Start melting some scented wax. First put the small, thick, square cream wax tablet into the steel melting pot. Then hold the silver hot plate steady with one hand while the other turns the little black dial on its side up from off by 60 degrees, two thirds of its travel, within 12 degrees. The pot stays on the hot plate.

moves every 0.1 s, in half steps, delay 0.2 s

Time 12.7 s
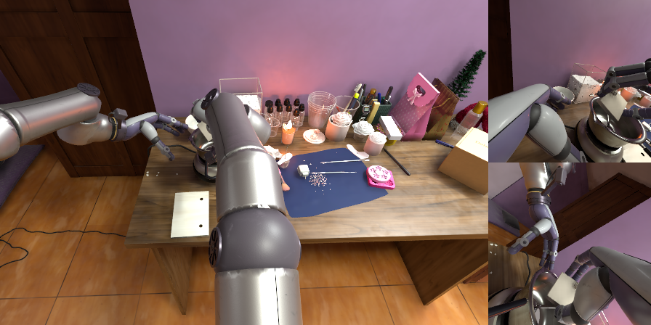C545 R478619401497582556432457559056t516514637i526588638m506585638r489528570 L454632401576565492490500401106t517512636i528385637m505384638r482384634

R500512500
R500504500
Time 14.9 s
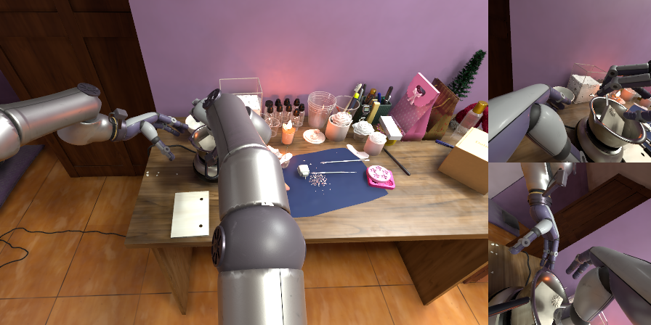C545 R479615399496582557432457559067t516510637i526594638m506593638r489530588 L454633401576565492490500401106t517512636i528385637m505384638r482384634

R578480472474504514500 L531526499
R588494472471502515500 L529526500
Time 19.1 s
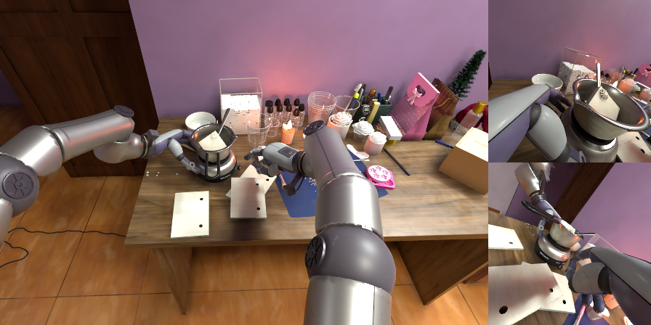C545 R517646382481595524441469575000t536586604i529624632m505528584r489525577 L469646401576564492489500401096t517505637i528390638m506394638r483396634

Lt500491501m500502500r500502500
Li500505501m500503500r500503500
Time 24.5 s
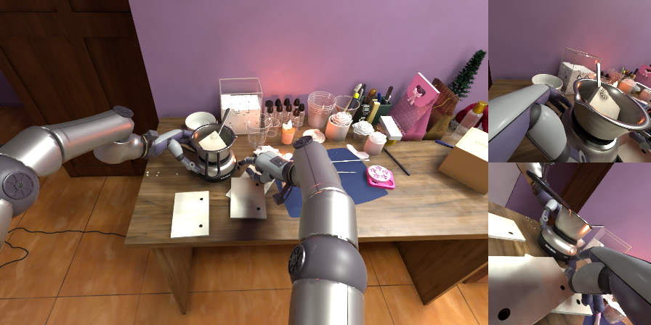C545 R513657386479594526443467575000t536586604i530626632m506528584r489525577 L469646401577564492489501401093t517503637i528393638m505394638r484398634

hold
R491514490
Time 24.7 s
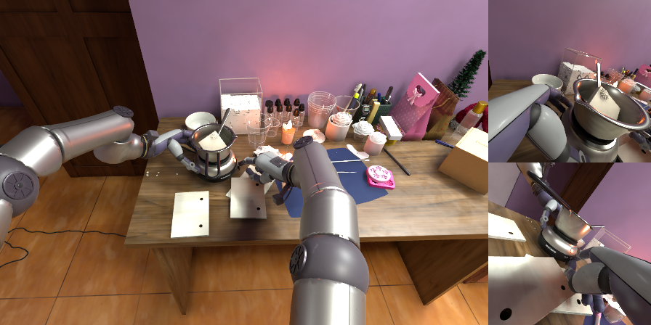C545 R513657385479594526443466575000t536586604i530626632m506528584r489525577 L469646401577564492489501401093t517503637i528393638m505394638r484398634

hold
hold
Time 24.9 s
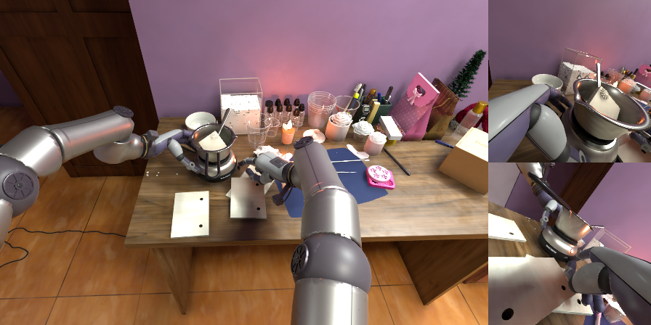C545 R513656385479594526443466575000t536586604i530625632m505528584r489525577 L469646401577564492489501401093t517503637i528393638m506394638r484398634

hold
R493516495
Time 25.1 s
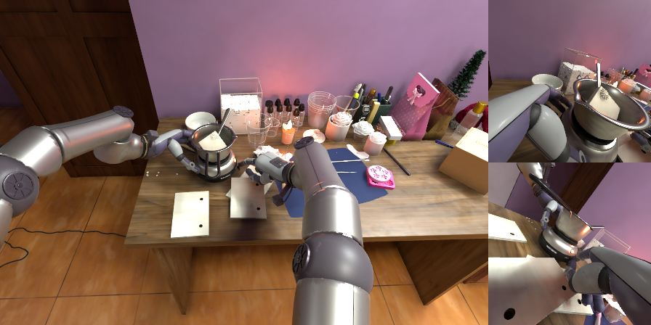C545 R513656385479594527443466575000t536586604i529625633m506528584r489525577 L469646401577564492489501401093t517503637i528393638m505394638r484398634

R493516497i499492503
R493516497
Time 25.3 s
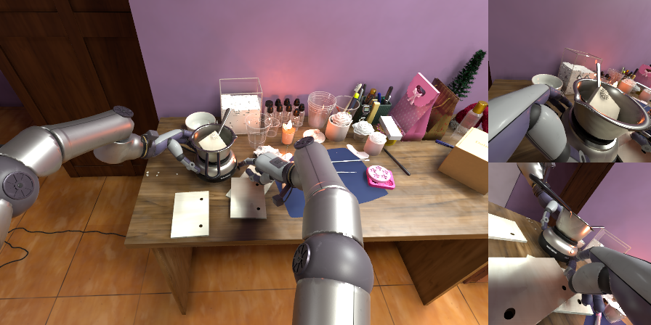C545 R513656385479594527443466575000t536586604i529625633m505528584r489525577 L469646401577564492489501401093t517503637i528393638m506394638r484398634

R493516497
Ri499492503
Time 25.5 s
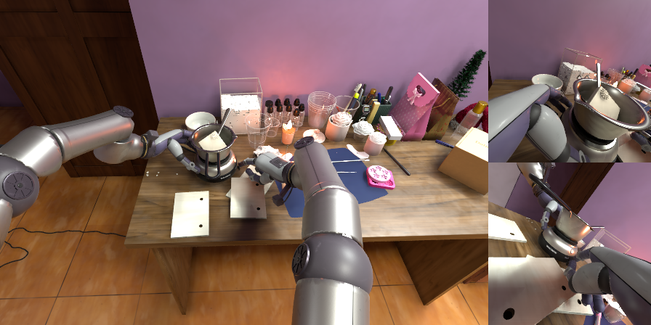C545 R513656385479594527443466575000t536586604i529625633m506528584r489525577 L469646401577564492489501401093t517503637i528393638m506394638r484398634

hold
hold
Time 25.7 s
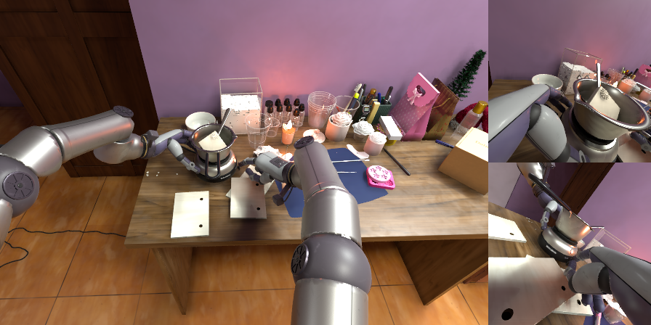C545 R513656385479594527443466575000t536586604i529624633m505528584r489525577 L469646401577564492489501401093t517503637i528393638m505394638r484398634

R499504496
R506492499i499492502
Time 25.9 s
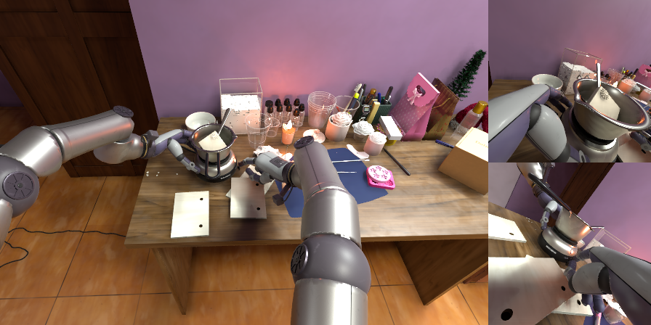C545 R513656385479594527443466575000t536586604i529624633m505528584r489525577 L469646401577564492489501401093t517503637i528393638m506394638r484398634

R516478496
R525464494i500497501
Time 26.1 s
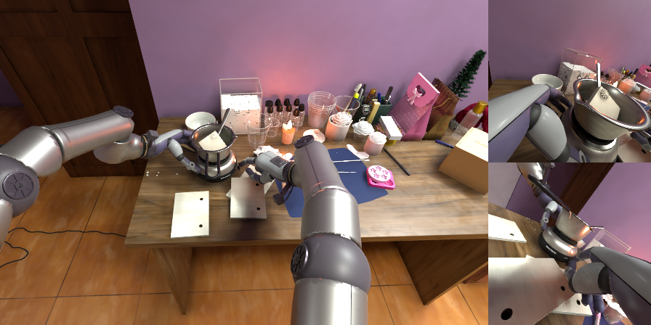C545 R513656385479594526442467574000t536586604i529621634m506528584r489525577 L469646401577564492489501401093t517503637i528393638m506394638r484398634

R529458493i501505499 L502508498
R525466494i501506498
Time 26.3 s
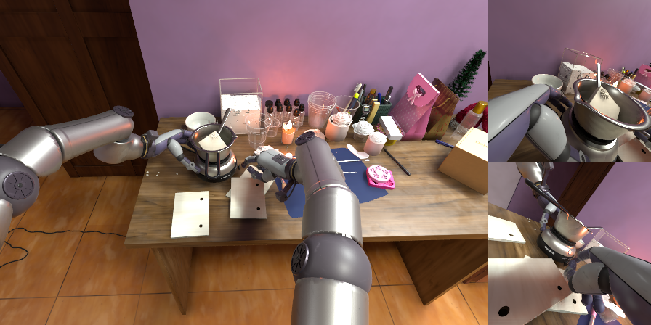C545 R516652384480595525441468575000t536586604i529616635m505528584r489525577 L469646401577564492489501401093t517503637i528393638m506395638r484398634

R516480496i501506498
hold
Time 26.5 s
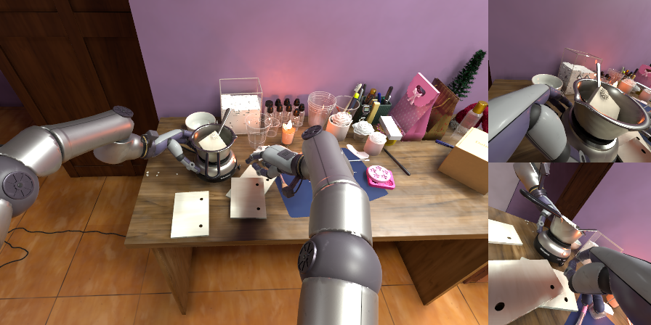C545 R518648384480595524441469575000t536586604i529619635m506528584r489525577 L469646401577564492489501401092t517503637i528393638m506394638r484398634

Ri500502499
hold
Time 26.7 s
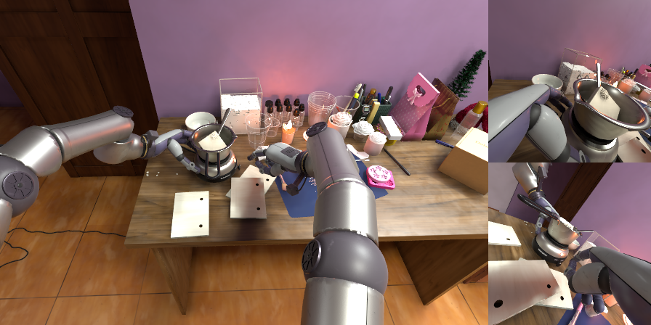C545 R519647384481595524441469575000t536586604i529623633m506528584r489525577 L469646401577564492489501401092t517503637i528393638m505394638r484398634

R498502500
R492508500
R485516497
R481520498
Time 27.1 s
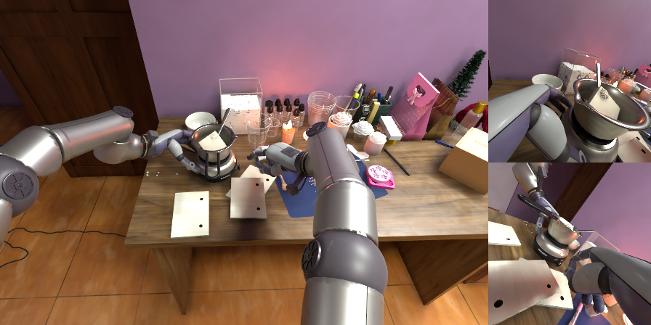C545 R519647384481595524441469575000t536586604i529624633m505528584r489525577 L469646401577564492489501401092t517503637i528393638m505394638r484398634

R479520499
R479522499
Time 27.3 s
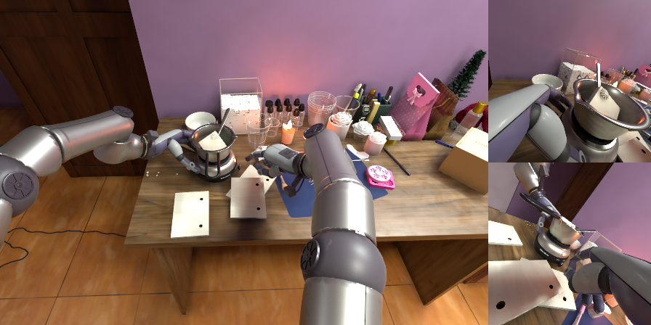C545 R517649383481595524441469575000t536586604i529624633m506528584r489525577 L469646401577564492489501401092t517503637i528393638m506394638r484398634

R482520500
R486516501
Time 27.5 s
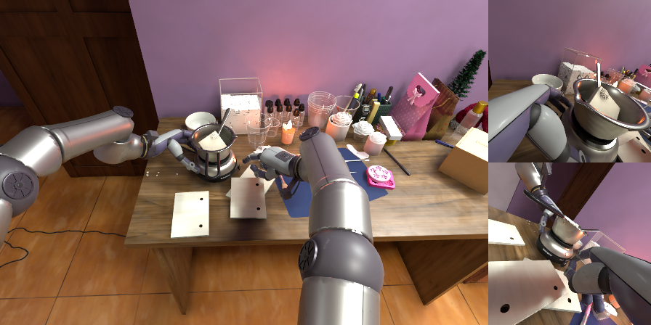C545 R515651383481595524441469575000t536586604i529624633m506528584r489525577 L469646401577564492489501401092t517503637i528393638m506394638r484398634

R490514500
R496514499
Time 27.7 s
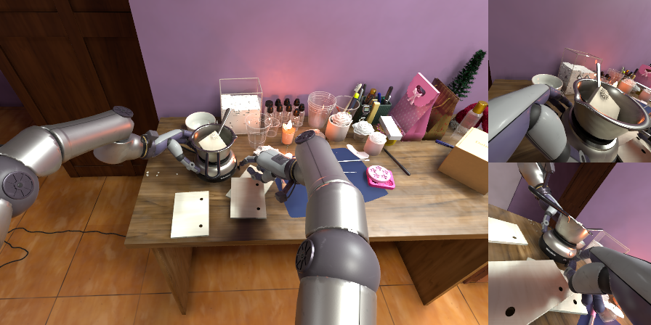C545 R513654383481595524441469575000t536586604i529624633m506528584r489525577 L469646401577564492489501401092t517503637i528393638m505394638r484398634

R498512498
R500508500
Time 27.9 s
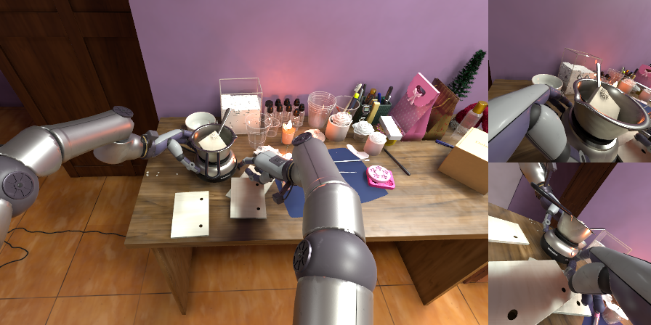C545 R512655383481595524441469575000t536586604i529624633m505528584r489525577 L469646401577564492489501401092t517503637i528393638m506394638r484398634

hold
hold
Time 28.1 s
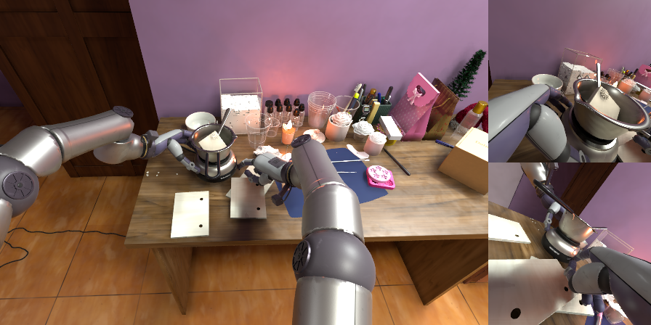C545 R512656383481595524441469575000t536586604i529624632m505528584r489525577 L469646401577564492489501401092t517503637i528393638m505394638r484398634

Ri500499501
R500506500
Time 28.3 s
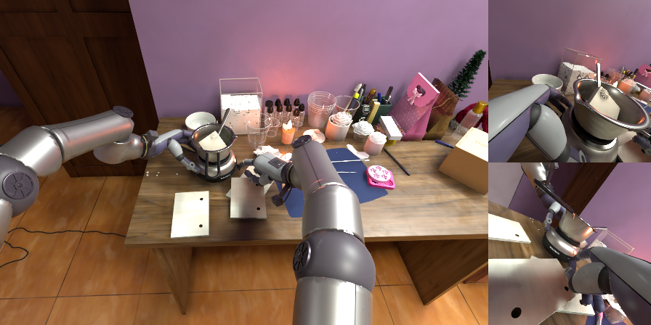C545 R512656383480595524441469574000t536586604i529625632m506528584r489525577 L469646401577564492489501401092t517503637i528393638m505394638r484398634

R500508500
R500510500
R498510500
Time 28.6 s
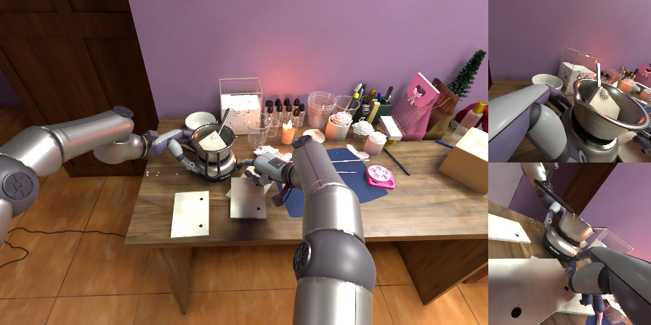C545 R512656383480595525441468574000t536586604i530625632m505528584r489525577 L469646401577564492489501401092t517503637i528393638m506394638r484398634

R498510502
R499512504
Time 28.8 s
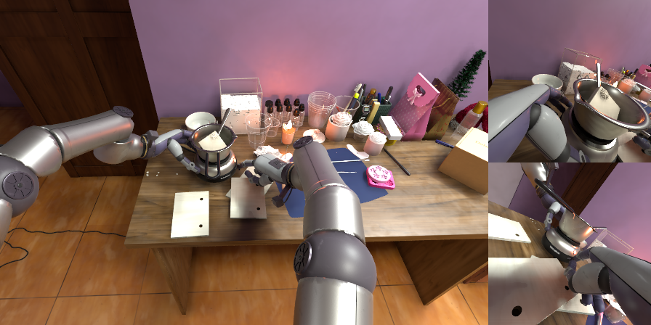C545 R512656383480595525441468574000t536586604i530626632m505528584r489525577 L469646401577564492489501401092t517503637i528393638m505394638r484398634

R499512504
R499512504i500498501
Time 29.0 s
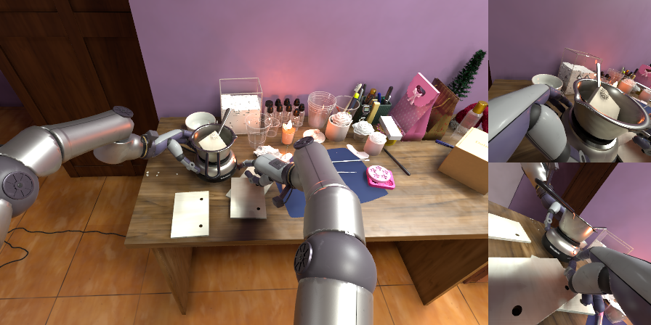C545 R512656383479595525441467574000t536586604i530626632m505528584r489525577 L469646401577564492489501401092t517503637i528393638m506394638r484398634

hold
hold
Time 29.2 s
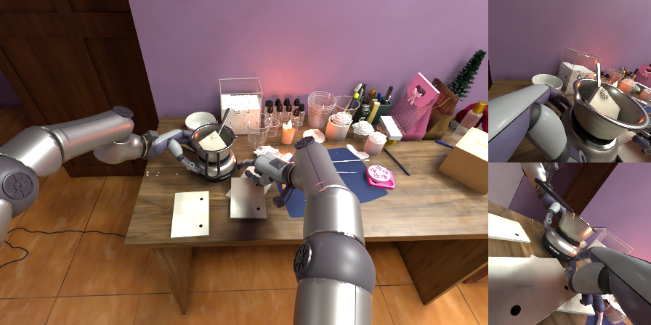C545 R512656384479594526441467573000t536586604i530626632m506528584r489525577 L469646401577564492489501401092t517503637i528393638m505394638r484398634

Ri500496501
hold
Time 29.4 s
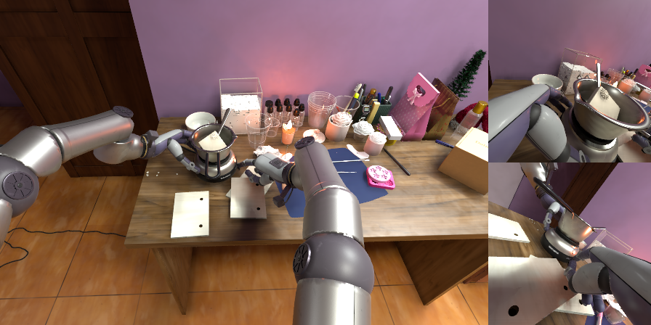C545 R512656384479594526441467574000t536586604i530626632m506528584r489525577 L469646401577564492489501401092t517503637i528393638m505394638r484398634

R498512500
Ri499495502
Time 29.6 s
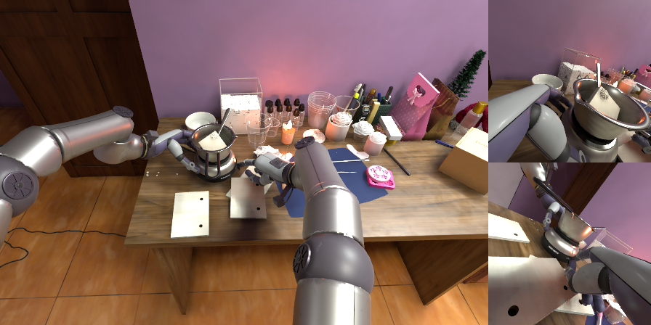C545 R512656384479594526441466574000t536586604i530627632m505528584r489525577 L469646401577564492489501401092t517503637i528393638m506394638r484398634

R498512498
R497512497
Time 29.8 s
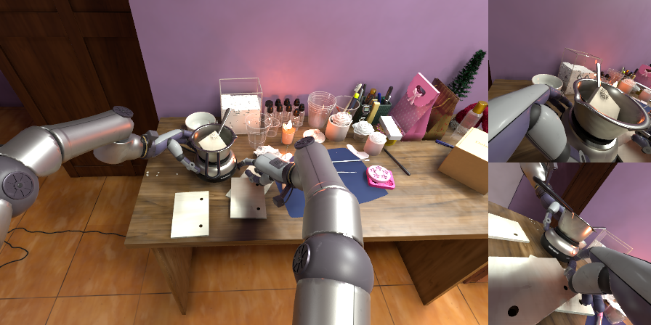C545 R512656384479594526441467574000t536586604i530627631m506528584r489525577 L469646401577564492489501401092t517503637i528393638m505394638r484398634

R497512495
R497512495i499494503
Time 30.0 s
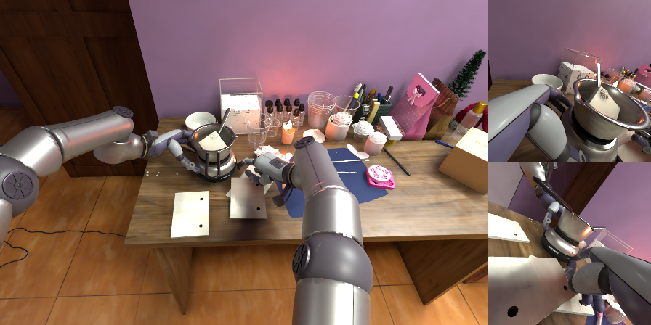C545 R512656384479594526441467574000t536586604i530627631m506528584r489525577 L469646401577564492489501401092t517503637i528393638m505394638r484398634

hold
hold
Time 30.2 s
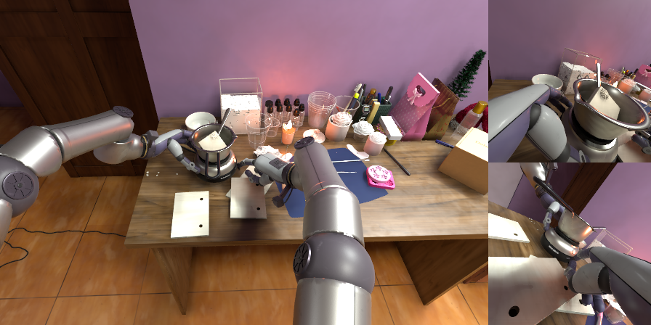C545 R512657384479594526442467574000t536586604i530627631m505528584r489525577 L469646401577564492489501401092t517503637i528393638m505394638r484398634

Ri499492504
Ri499491504
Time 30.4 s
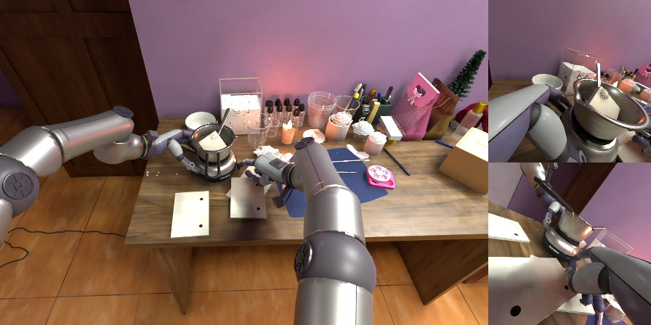C545 R512657384479594526442467574000t536586604i530627631m506528584r489525577 L469646401577564492489501401092t517503637i528393638m506394638r484398634

R497512497
R497512495
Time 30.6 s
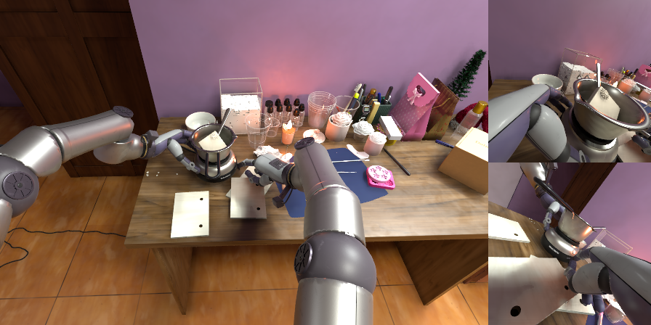C545 R512656384479594526442467574000t536586604i530627632m505528584r489525577 L469646401577564492489501401092t517503637i528393638m505394638r484398634

Ri499492503
Ri499492503
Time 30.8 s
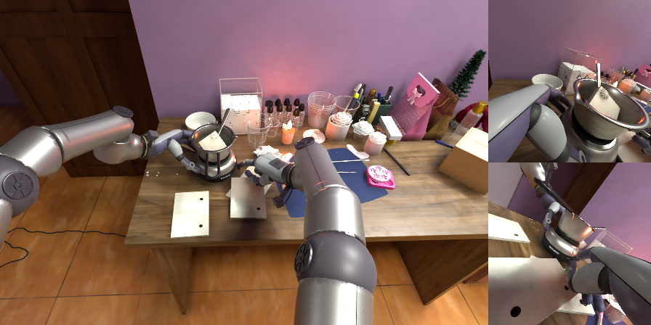C545 R512656383479594526442466574000t536586604i530625632m506528584r489525577 L469646401577564492489501401092t517503637i528393638m506394638r484398634

hold
hold
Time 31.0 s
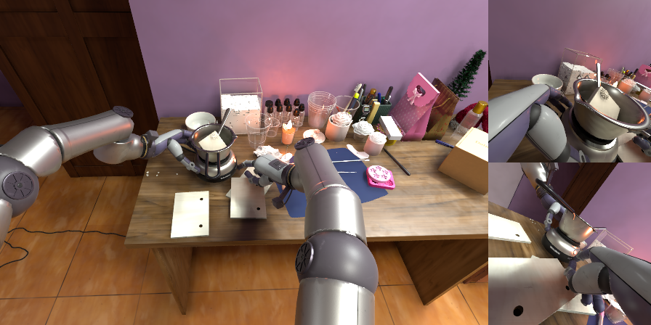C545 R512657383479594526441467574000t536586604i529623633m505528584r489525577 L469646401577564492489501401092t517503637i528393638m506394638r484398634

R500504500i500495502
R502496498i500496502
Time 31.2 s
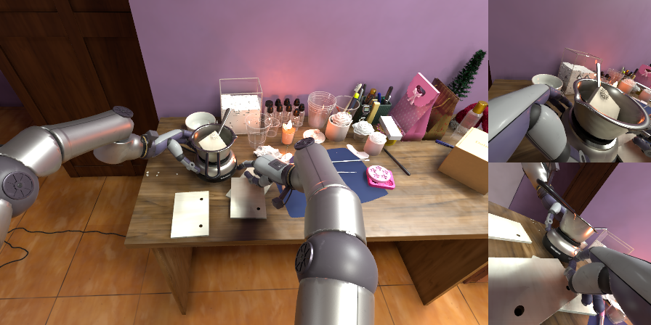C545 R512657383479594526441467574000t536586604i529622634m505528584r489525577 L469646401577564492489501401092t517503637i528393638m506394638r484398634

R502492498i500497501
R502490500i500497501
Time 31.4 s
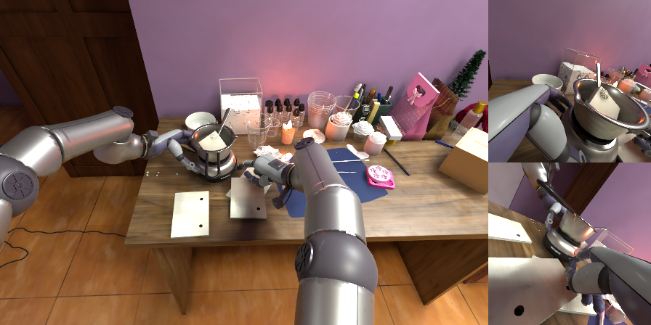C545 R512656383479594525441467574000t536586604i529622634m506528584r489525577 L469646401577564492489501401092t517503637i528393638m506394638r484398634

R502492500i500500499
Ri500504498
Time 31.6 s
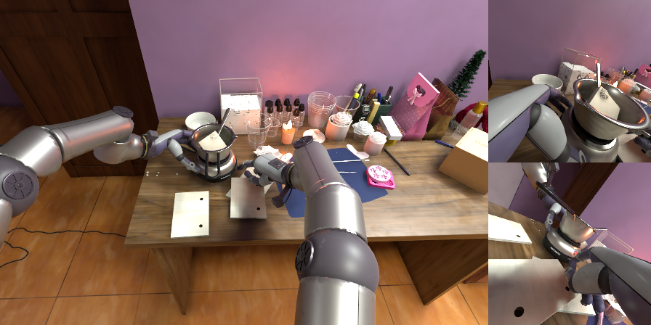C545 R512655382480595525441468574000t536586604i529619635m506528584r489525577 L469646401577564492489501401092t517503637i528393638m506394638r484398634

Ri501505498
hold
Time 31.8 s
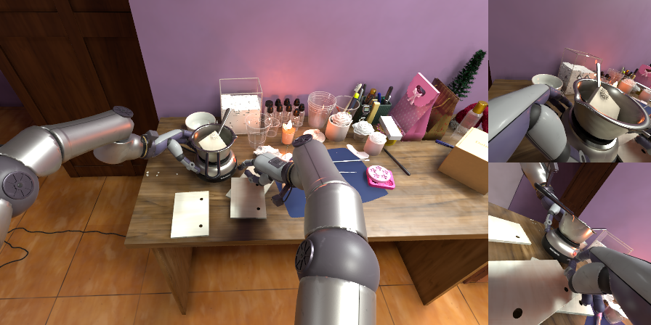C545 R512655382480595524441469575000t536586604i529619634m506528584r489525577 L469646401577564492489501401092t517503637i528393638m505394638r484398634

hold
R499502504i500501500
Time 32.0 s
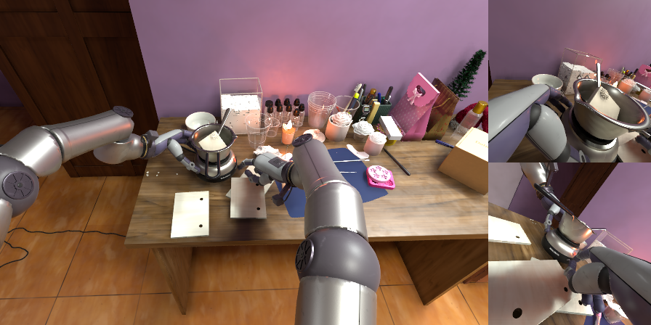C545 R512655382481595524441469575000t536586604i529623633m505528584r489525577 L469646401577564492489501401092t517503637i528393638m505394638r484398634

R499506506
R499508504
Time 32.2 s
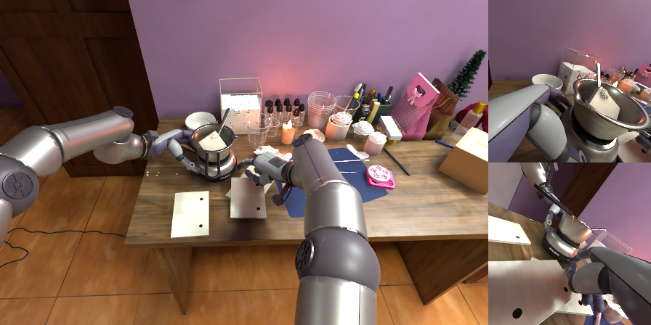C545 R512655382481595524441469575000t536586604i529624633m505528584r489525577 L469646401577564492489501401092t517503637i528393638m505394638r484398634

R500508502
hold
